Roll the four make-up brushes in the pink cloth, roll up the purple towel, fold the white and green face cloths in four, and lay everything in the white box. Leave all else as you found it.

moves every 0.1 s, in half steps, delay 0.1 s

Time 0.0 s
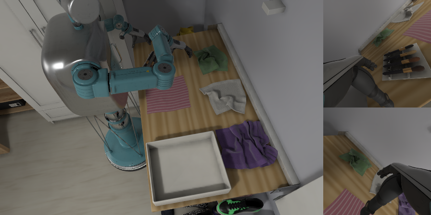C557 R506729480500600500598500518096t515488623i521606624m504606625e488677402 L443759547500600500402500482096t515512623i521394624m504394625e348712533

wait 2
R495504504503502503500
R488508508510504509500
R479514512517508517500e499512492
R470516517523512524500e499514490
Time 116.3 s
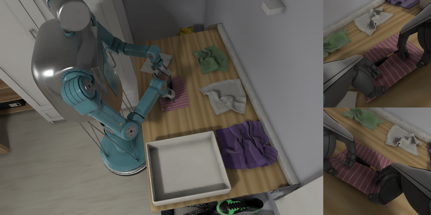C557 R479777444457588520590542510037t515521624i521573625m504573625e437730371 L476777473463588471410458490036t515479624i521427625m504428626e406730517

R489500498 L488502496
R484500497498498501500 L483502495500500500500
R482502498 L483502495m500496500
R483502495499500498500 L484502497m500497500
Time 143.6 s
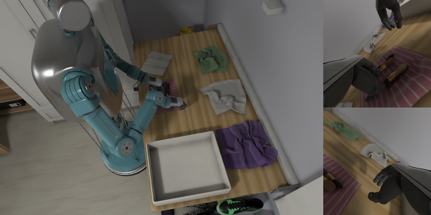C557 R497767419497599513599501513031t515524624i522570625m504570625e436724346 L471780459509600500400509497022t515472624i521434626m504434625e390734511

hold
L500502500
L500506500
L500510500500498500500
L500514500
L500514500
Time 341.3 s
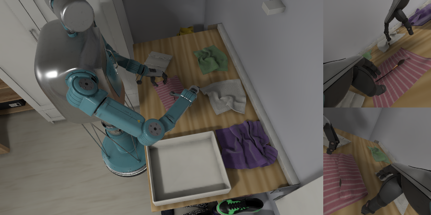C557 R518766434486598517558494581091t515494624i521600626m504599626e472701349 L475768466516599495405514471032t515477625i521429626m504429626e390734511

R495500485 L501500491500504500500 B501497511
R496502482500504500500 L501500491500506500500 B501496512
R495502480500506500500 L502500489500506500500 B502496514
R494500479500508500500 L502500489500506500500 B502496515
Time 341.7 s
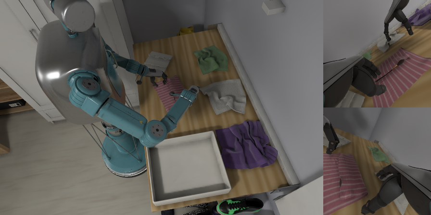C557 R517766434486598517558494581091t515494624i521600626m504599626e474701347 L475768466516599495405514471032t515477625i521429626m504429626e389734509

R496498478500508500500 L505500490500508500500 B502496516
R496500476500506500500 L504500488500508500500 B502496517
R493500475500506500500 L502500487500508500500 B502496518
R492500473501508502500 L503500484500508500500 B502495519
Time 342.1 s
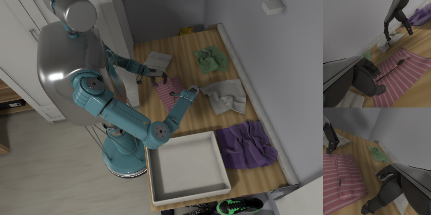C557 R518766434486598517558494581091t515494624i521600626m504599626e478700345 L475768466516599495405514471032t515477625i521429626m504429626e387734507

R492500471500510500500 L503500484500508500500 B502495520
R492500471500510500500 L503500484500508500500 B503494521
R494500470500508500500 L503500484500510500500 B503494521
R494500470500508500500 L505500483500510500500 B503494522
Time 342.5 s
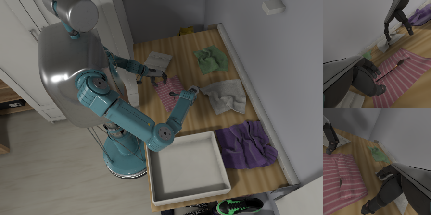C557 R518766434486598517558494581091t515494624i521600626m504599626e482700343 L475768466516599495405514471032t515477625i521429626m504429626e385734505

R490502467500510500500 L505500483500510500500 B503494523
R492500467500510500500 L502500482499510498500 B503494524
R492500467500510500500 L504500482499510498500 B503494524
R492500467500510500500 L504500482500510500500 B503494524
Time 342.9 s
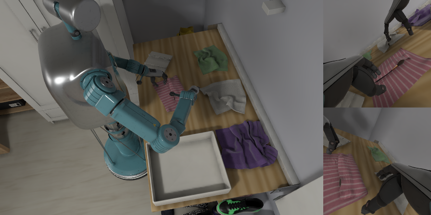C557 R518766434486598517558494581091t515494624i521600626m504599626e487700341 L475768466516599495405514471032t515477625i521429626m504429626e383734502

R490500465498510501500 L504500482500510500500 B503494524
R490500465500510500500 L503500480500510500500e511496507 B503494524
R492500465500510500500 L504500482500510500500e512496509 B503494524
R492502467501510502500 L504500482500510500500e510498505 B503494524
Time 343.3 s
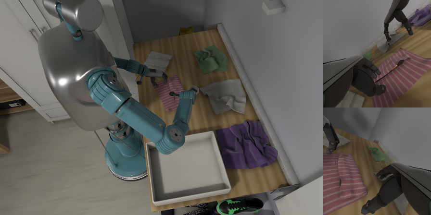C557 R518766434486598517558494581091t515494624i521600626m504599626e492698339 L475768466517599495405515471032t515477625i521429626m504429626e382733500

R490500467501510502500 L502502482500512500500e507500502 B503494525
R490500467500512500500 L502500482500512500500 B502493524
R492500467500510500500 L502500482500510500500 B502493524
R492500467500510500500 L504498482500510500500 B503494523
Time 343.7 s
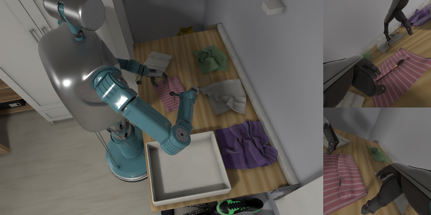C557 R518766433486598517558494581091t515494624i521600626m504599626e497697338 L475768465516599496405514472032t515477625i521429626m504429626e380733497

R493500469500510500500 L505500483500510500500 B503495523
R492502471498510501500 L505500485498508501500 B503495522
R491500469500508500500 L502500482498508501500 B503494521
R491500469500508500500 L502500482500508500500 B502494520
